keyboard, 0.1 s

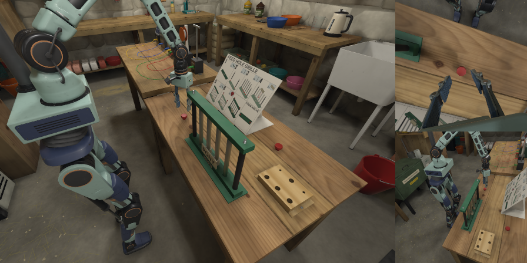R -83 531 837, 0 100 -1, -86 0 51, 59. Base. Camera 621, -1 65 76, 100 1 0

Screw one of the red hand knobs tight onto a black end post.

> f8 q5
